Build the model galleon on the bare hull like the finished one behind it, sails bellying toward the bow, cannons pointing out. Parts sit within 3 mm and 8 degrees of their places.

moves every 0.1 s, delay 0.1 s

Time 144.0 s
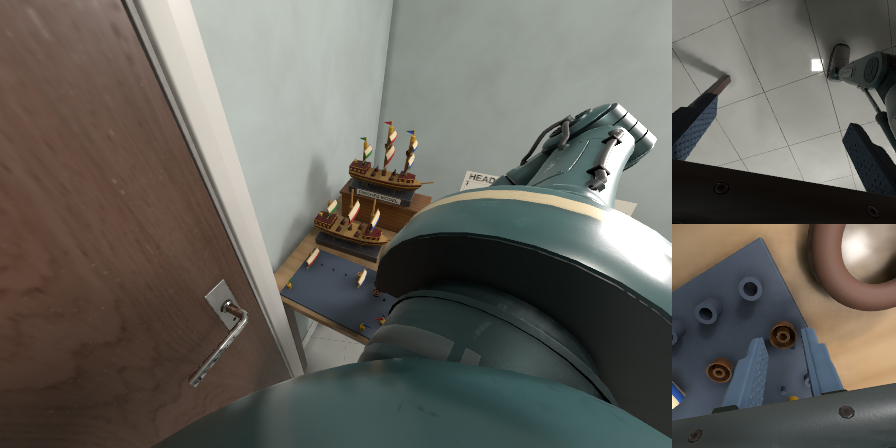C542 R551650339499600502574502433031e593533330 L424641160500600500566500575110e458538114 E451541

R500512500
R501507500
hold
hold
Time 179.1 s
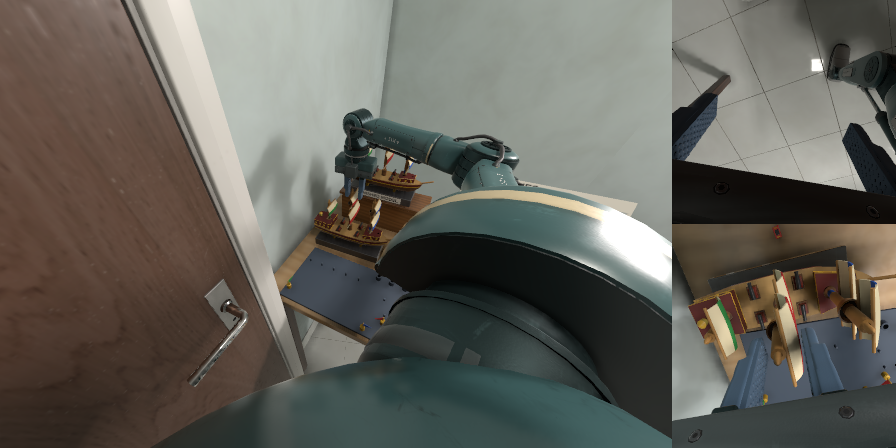C542 R517600399500600501591500459031e571551346 L424641160500600500566500575110e459537114 E451541

R486475487495501502500
R474493475492501503500
R467509469491501504500
R467521468491501504495
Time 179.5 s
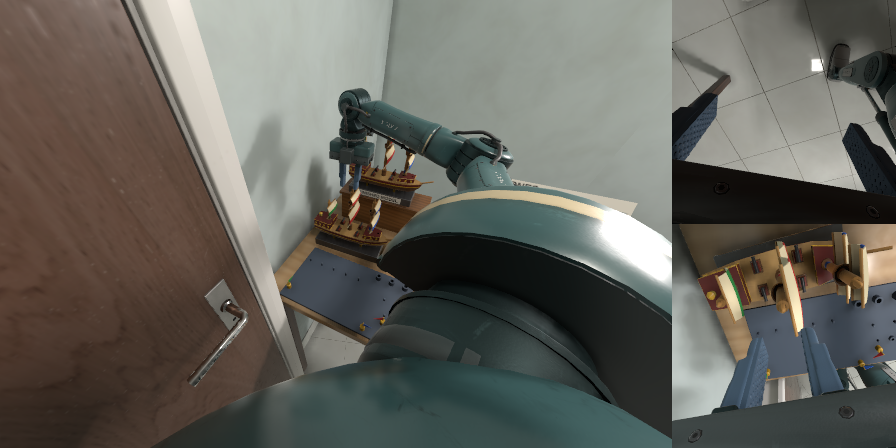C542 R511590393497600494591501458031e568550348 L424641160500600500566500575110e458537114 E451541

R466526468491501504500
R466526468491501504500
R466526467491501504500
R467525468492501505500
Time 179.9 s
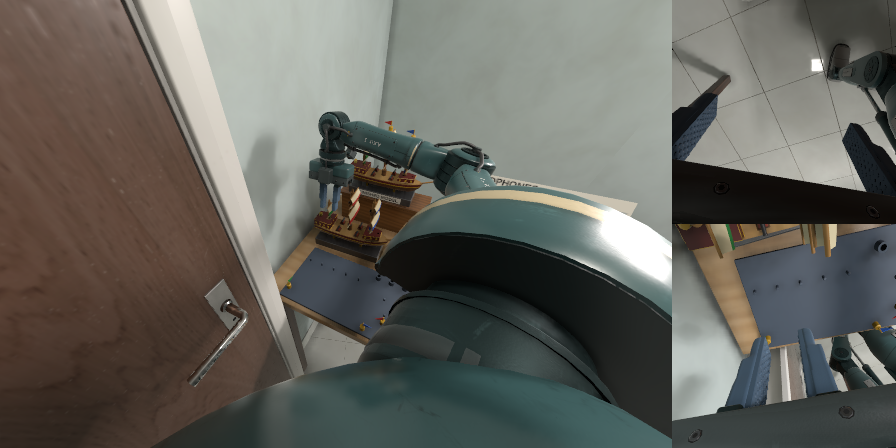C542 R496600379491598481590500456026e563556349 L424641160500600500566500575110e458537114 E451541

R466525469492501505500
R466525469491501504500
R467524468491501504500
R467525469492501505500e483516499
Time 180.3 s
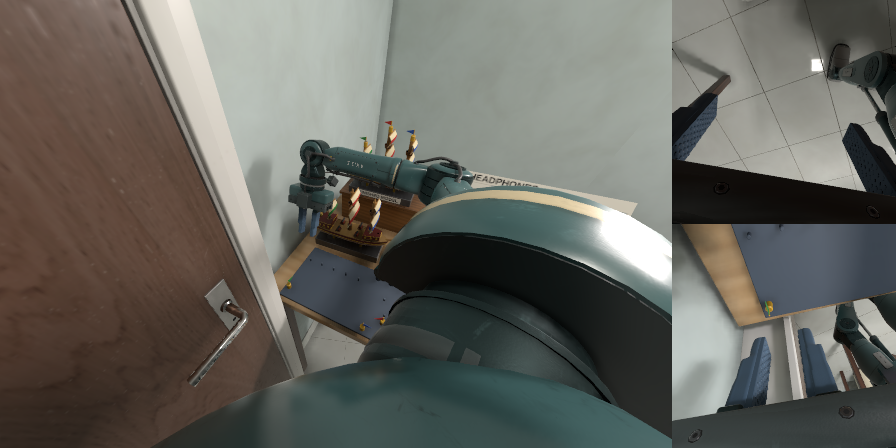C542 R481612365484593468589500455026e557564349 L424641160500600500566500575110e458537114 E451541

R470530471492501505500
R475535477492501505500
R484541485492501505500
R493543493492501504500
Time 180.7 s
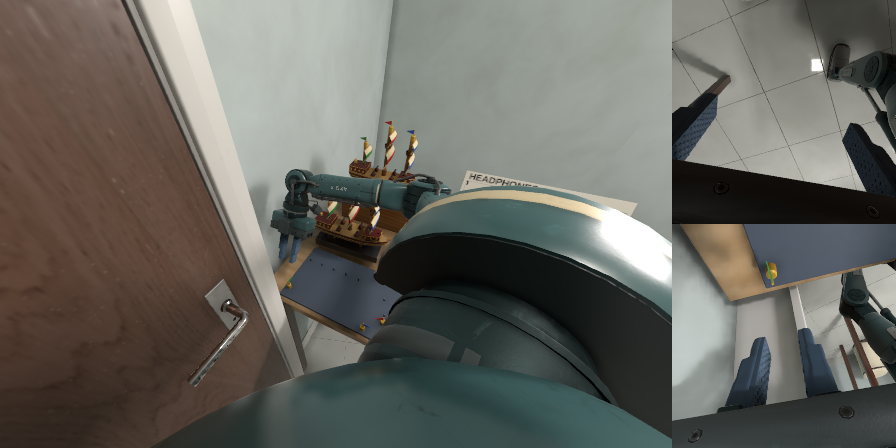C542 R468625353477587457589501454026e549572348 L424641160500600500566500575110e459537114 E451541

R498536498495500503500
R499525500498500502500
R500513500
hold
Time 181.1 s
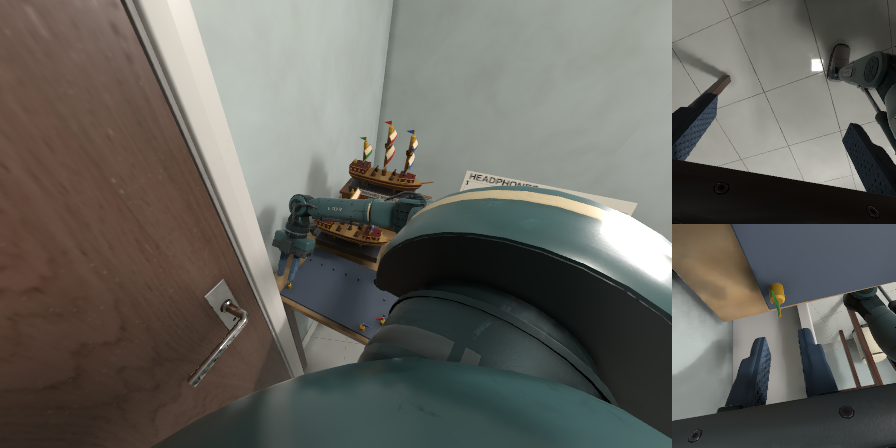C542 R465641351473582450588501453026e545579345 L424641160500600500566500575110e459537114 E451541

hold
hold
R500509500
R500519500
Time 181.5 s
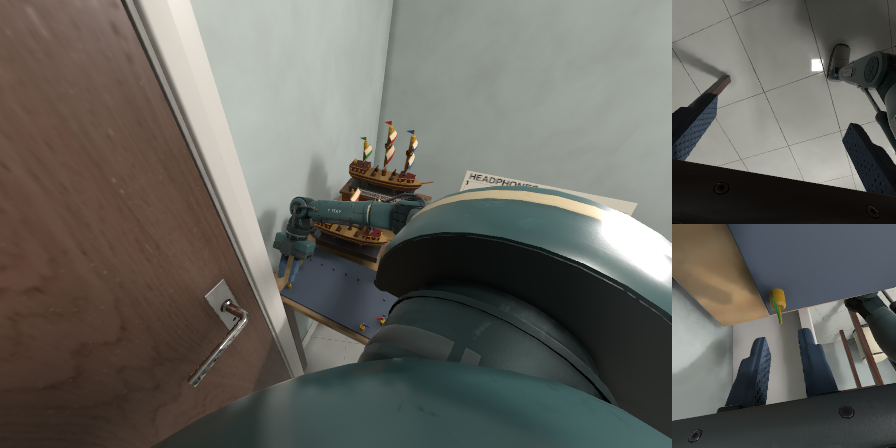C542 R465642351473582450588501453026e545580345 L424641160500600500566500575110e459537114 E451541

R500521500
R500517500
R500512500
R500507500
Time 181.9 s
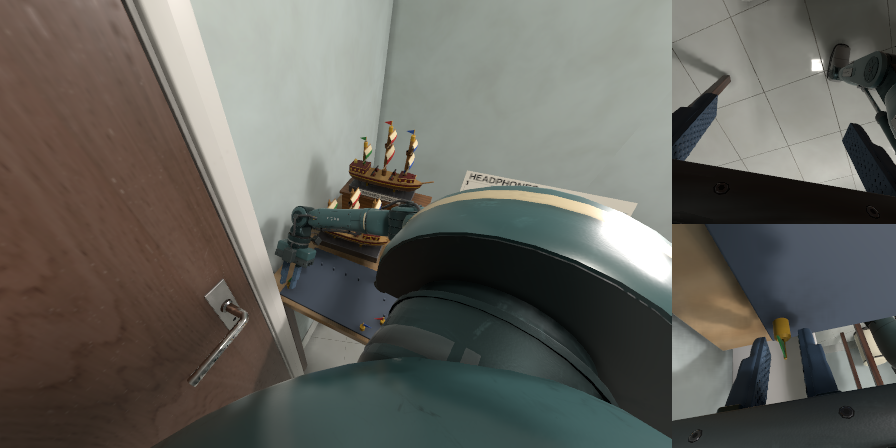C542 R465650351473582450588501453026e543583343 L424641160500600500566500575110e459537114 E451541

hold
R500501500
R500500500500500500484
hold
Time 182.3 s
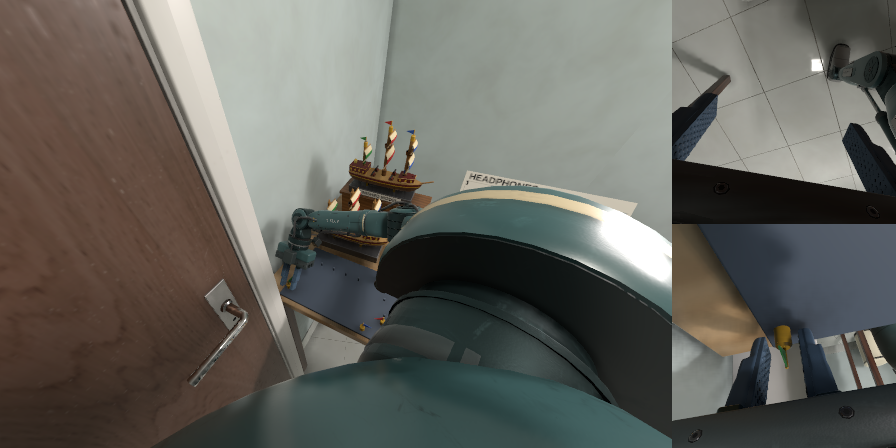C542 R465652351473582450588501453024e542584343 L424641160500600500566500575110e459537114 E451541

R500500500
hold
hold
R500500500500500500496
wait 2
R500492500
R503484498
